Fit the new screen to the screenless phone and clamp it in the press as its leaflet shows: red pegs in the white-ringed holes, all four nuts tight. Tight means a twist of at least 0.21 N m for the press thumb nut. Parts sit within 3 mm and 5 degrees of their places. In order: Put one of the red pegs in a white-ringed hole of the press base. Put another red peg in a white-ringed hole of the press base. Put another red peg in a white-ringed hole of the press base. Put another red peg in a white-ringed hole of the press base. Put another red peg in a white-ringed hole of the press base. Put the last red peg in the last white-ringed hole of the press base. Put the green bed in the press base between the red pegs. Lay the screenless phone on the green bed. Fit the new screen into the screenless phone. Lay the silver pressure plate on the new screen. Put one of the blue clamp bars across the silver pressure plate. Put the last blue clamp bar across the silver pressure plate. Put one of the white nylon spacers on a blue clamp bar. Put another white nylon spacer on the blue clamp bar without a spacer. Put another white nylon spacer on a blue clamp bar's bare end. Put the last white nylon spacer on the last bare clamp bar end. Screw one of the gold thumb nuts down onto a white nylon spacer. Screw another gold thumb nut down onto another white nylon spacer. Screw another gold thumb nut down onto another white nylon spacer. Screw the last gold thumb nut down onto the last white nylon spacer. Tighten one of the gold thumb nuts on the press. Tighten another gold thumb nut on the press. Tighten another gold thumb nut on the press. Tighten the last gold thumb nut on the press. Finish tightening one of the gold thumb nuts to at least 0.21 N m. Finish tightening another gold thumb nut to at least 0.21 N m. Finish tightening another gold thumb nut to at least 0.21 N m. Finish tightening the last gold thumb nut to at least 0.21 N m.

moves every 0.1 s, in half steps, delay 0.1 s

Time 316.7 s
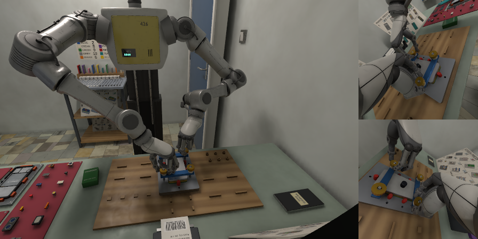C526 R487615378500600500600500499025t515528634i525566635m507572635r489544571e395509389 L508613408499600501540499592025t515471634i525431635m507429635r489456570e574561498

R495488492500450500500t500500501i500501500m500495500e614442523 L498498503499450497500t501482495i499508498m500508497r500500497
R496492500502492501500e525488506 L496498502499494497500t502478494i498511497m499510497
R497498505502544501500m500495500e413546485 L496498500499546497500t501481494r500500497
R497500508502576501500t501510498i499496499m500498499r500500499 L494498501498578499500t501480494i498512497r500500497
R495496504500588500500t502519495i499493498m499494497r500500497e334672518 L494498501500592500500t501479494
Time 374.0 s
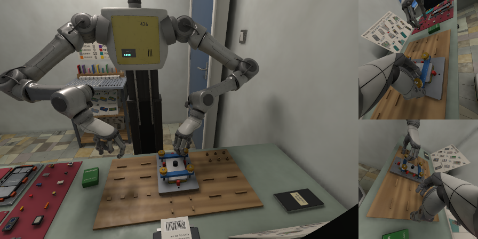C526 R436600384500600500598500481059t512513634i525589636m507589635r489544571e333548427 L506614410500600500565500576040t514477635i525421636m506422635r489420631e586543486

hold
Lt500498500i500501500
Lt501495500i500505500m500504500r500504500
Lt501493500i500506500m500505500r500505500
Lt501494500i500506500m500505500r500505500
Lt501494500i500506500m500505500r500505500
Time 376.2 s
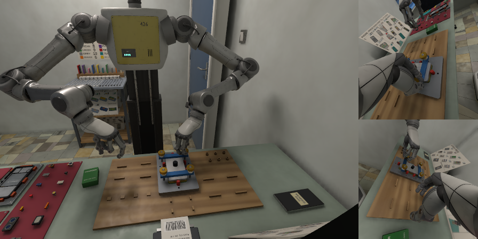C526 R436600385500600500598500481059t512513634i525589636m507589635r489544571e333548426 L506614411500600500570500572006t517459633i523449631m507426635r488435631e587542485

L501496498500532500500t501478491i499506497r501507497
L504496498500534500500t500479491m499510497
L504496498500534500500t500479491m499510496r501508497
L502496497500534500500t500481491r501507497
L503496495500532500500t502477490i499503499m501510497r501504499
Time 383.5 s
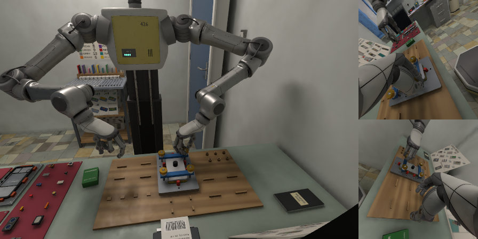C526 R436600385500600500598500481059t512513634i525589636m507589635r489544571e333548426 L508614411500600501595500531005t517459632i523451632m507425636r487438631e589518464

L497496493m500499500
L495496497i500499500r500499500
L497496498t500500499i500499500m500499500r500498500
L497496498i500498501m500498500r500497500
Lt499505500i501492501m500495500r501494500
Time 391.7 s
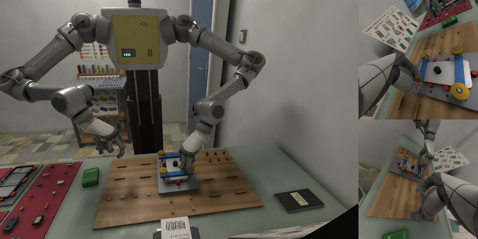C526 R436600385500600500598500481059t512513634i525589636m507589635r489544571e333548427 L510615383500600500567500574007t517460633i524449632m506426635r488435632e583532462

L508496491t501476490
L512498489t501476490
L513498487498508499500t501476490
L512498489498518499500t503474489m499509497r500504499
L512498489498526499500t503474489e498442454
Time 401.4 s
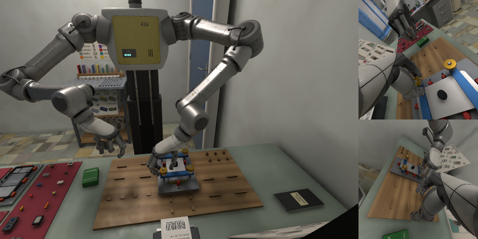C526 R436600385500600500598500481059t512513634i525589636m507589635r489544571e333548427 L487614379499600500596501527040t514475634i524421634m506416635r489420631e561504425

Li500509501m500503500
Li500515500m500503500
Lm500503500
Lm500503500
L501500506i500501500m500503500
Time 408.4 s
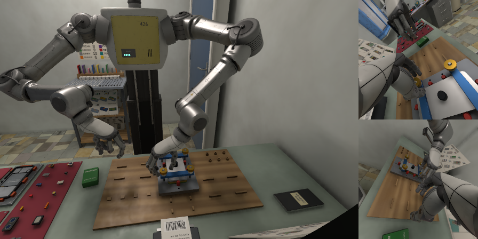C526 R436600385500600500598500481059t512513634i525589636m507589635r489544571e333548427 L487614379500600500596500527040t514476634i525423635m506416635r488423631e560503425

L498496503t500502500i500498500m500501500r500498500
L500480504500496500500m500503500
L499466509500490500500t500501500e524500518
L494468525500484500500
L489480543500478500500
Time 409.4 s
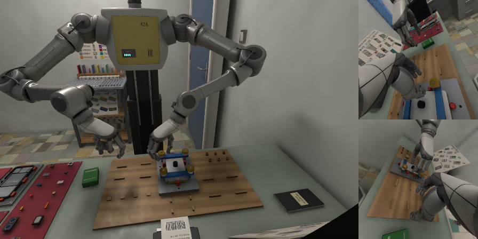C526 R436600385500600500598500481059t512513634i525589636m507589635r489544571e333548427 L483607396500600501582500557040t514477634i525421635m506421635r488421631e576525447

L486506555498472499500
L489518536499478502500
L494528517499484502500t500499500i500502500m500501500r500502500
L497530508500492500500t500498500i500501500m501500500
L500524504t501492499i499504500m500502500e492512502
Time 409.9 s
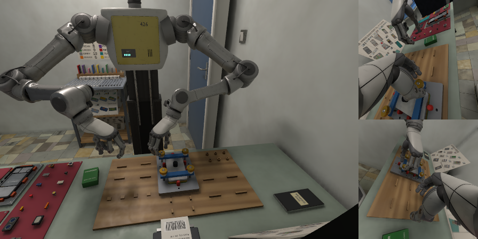C526 R436600384500600500598500481059t512513634i525589636m507589635r489544571e333548427 L481612406500600500568500573039t514477634i525422635m506422635r488422631e576542461

Lt500501500i499500500m500499500
L499502502t500495499i500504499m500502500
L499500502500498500500t500503500i501500500m500501500
Lt500498500i501503500m500503500r500503500
L501498503500500500500t500498501i500503501m500504501r500505500
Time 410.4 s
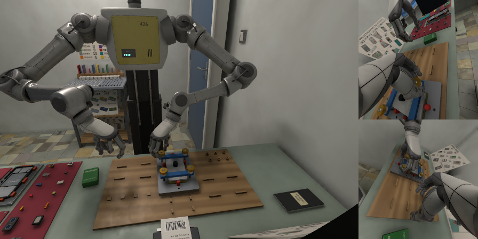C526 R436600384500600500598500481059t512513634i525589636m507589635r489544571e333548427 L481614406500600500567500574033t515473633i525425635m506423635r488423631e575544461

Li500504500m500504500
Lt500497501i500505500m501500500r500505500
Lt501496500i500506500m500500499r500505500
Lt501495500r500505500
Lt501495500i500505500r500505500
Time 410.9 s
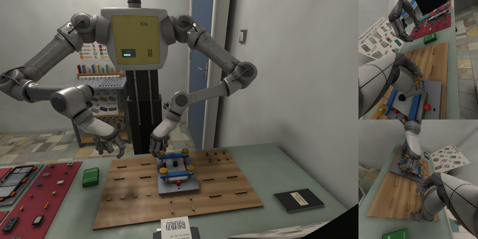C526 R436600384500600500598500481059t512513634i525589636m507589635r489544571e333548427 L481614406500600500568500574025t515469634i525432636m507424635r488431631e575544461

Lt501496500i500506500r500505500
Lt501496500i500506500r500502500
Lt501495500i500506500r500499500
Lt500498500i500506500
Lt500501500i500507500
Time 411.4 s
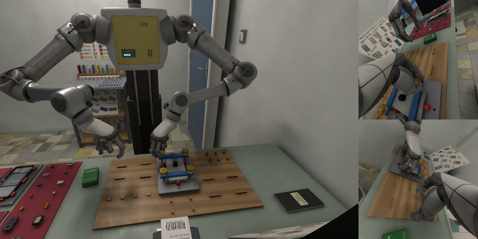C526 R436600384500600500598500481059t512513634i525589636m507589635r489544571e333548427 L481614406500600500568500574016t516463635i525439636m506424635r488433632e575544461

Lt501489496i498506497m500503499r500503499
Lt502477491i497510494m500507498r500504499
Lt502478492i498508495
Lt502479492m500508498r501504499
L501498498t502477491m500509497r501505498
L503498495t502475489i498506497m500510496r501506498
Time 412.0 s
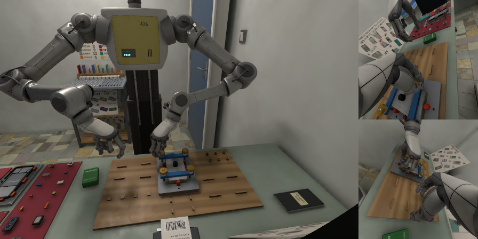C526 R436600385500600500598500481059t512513634i525589636m507589635r489544571e333548427 L481614406500600500568500574008t517460633i524448633m507424635r488433632e576544462

L507498493t502473488m499511496
L509498489t502473488i498507497
L510496488498506499500t502473488r500506498
L510496488498516499500t502473488i499506497
L509498489498524499500t501473488i500503499m500512496r500506498
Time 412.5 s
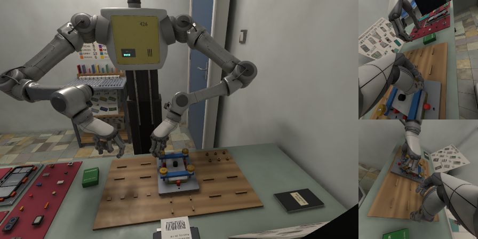C526 R436600385500600500598500481059t512513634i525589636m507589635r489544571e333548427 L481614406500600501569500572006t517459633i523450632m506424635r489433631e576543461

L509498489498530499500t503473487i499507496m500509497r500504499
L508498488498532499500t503473487
L506496487498532499500t503474488
L504496486500534500500t503475488
L503496488500534500500t502475488m501511497
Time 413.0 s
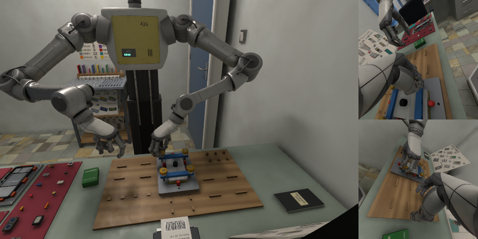C526 R436600385500600500598500482059t512513634i525589636m507589635r489544571e333548426 L482614406500600500586500552003t517457632i523454630m505423635r488435631e577532454

L504496486498532499500t502475489r501503499
L501496487498528499500t502476489i499504498
L500496486498522499500t502477489
Lt502477489
L497494486t501489496i500503499m500506499r501501500
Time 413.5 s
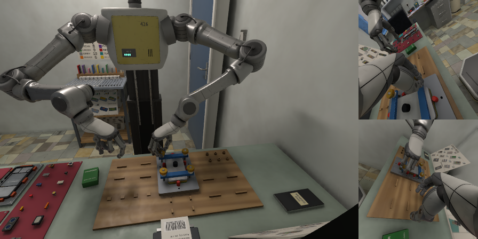C526 R436600385500600500598500482059t512513634i525589636m507589635r489544571e333548426 L483614406500600501596500529002t518455632i523452631m506422635r487437631e575520443

L496494491t500501500i500501500m500501500r500499500
L494496494i500500499m500500499
L493496500t500499499i500500499m500500499r500498500
L493496503i500499500m500499500
Lt500498499i500498500m500498500r500496501
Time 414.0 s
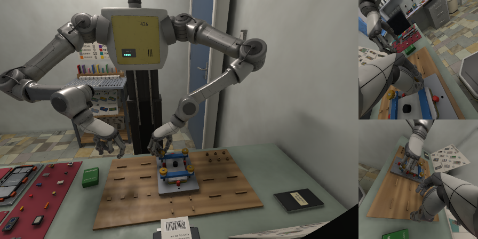C526 R436600384500600500598500481059t512513634i525589636m507589635r489544571e333548426 L483614406501600500596499527007t517460633i523451631m506421635r486437630e575519443

Lt500502499i501492501m500495500r501494500
Lt498512500i502484502m500492500r501489500
L497496501t498515500i502472503m500492500r502488500
Lt498514501i501474503m500496500r501493501
Lt499506501i499485502m500499500
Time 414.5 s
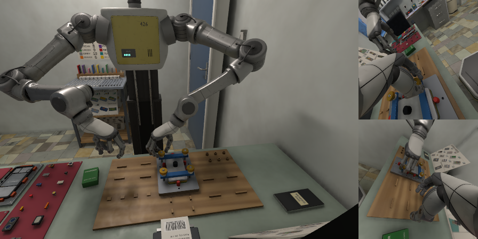C526 R436600384500600500598500481059t512513634i525589636m507589635r489544571e333548427 L482614406500600500596500527030t515470633i525435633m506414635r487424631e575519443

Lt500501501i499498501m500502500
Li500504501m500503500r501501500
Lm500503500
Lm500503500
Lm500503500
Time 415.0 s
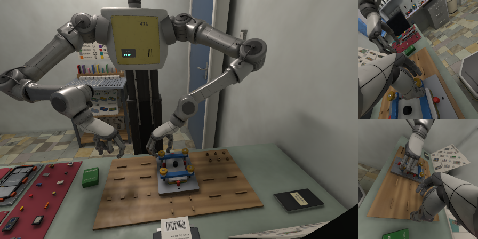C526 R436600384500600500598500481059t512513634i525589636m507589635r489544571e333548427 L482614406500600500596500527041t514476634i525423636m506415635r489423632e575519443

Lm500503500
L498500499m500503500
Lm500503500
Lm500503500
Lm500503500
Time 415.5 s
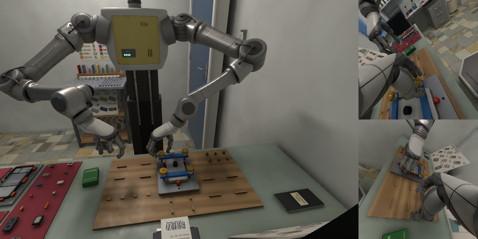C526 R436600384500600500598500481059t512513634i525589636m507589635r489544571e333548427 L482614406500600500596500527038t514476634i525424636m506419635r489423632e575519442

Lm500503500
L499496502
L499484502
L502470501t500502500i500498500m500498500r500498500
L511464502500498500500t499505500i500494500m500494500r500494500
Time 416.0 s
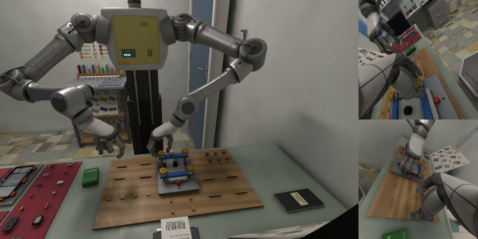C526 R436600384500600500598500481059t512513634i525589636m507589635r489544571e333548427 L482613406500600500596500527036t514476634i525424636m506423635r489423632e575518442

L526464504500494500500t499508500i500491500m500491500r500491500e518462509
L552466505500490500500t498510500i500490500m500490500r500490500
L576470503500484500500t499507500
L589472505502482501500
L592470504500480500500
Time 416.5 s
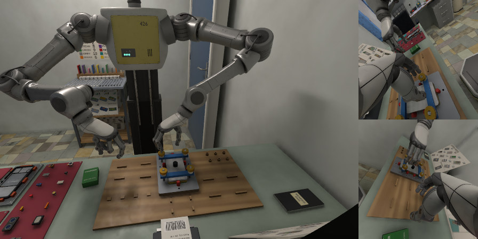C526 R436600384500600500598500481059t512513634i525589636m507589635r489544571e333548427 L492604406500600500594500534057t513486634i525412636m506412635r489412632e583509449

L592468504500480500500
L591470506500480500500
L588470504500482500500
L583472503501482498500
L565476501501486498500
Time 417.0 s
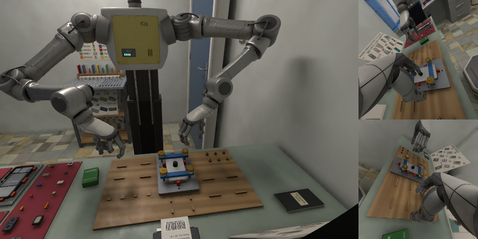C526 R436600384500600500598500481059t512513634i525589636m507589635r489544571e333548427 L517596407500600500586501550059t512487634i525412636m506411635r489411632e593496466

L544484502501490498500
L522492502
hold
L498498503500500500500
hold
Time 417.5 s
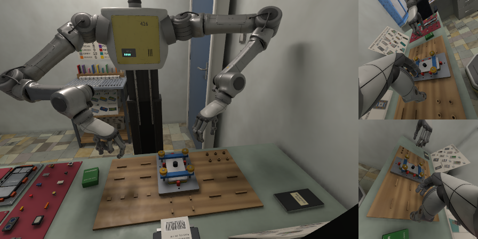C526 R436600384500600500598500481059t512513634i525589636m507589635r489544571e333548427 L528593407500600500582500557059t512487634i525412636m506411635r489411632e595489472

hold
hold
hold
hold
hold
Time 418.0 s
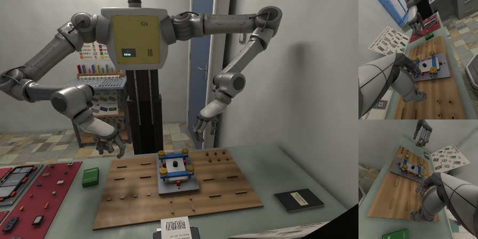C526 R436600384500600500598500481059t512513634i525589636m507589635r489544571e333548427 L528593407500600500582500557059t512487634i525412636m506411635r489411632e595489472

hold
hold
hold
hold
hold
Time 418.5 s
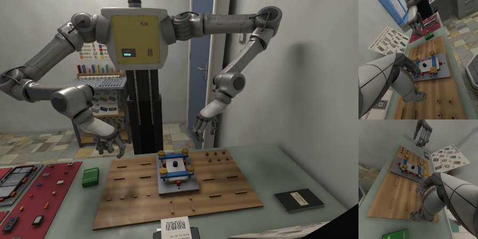C526 R436600384500600500598500481059t512513634i525589636m507589635r489544571e333548427 L528593407500600500582500557059t512487634i525412636m506411635r489411632e595489472

done
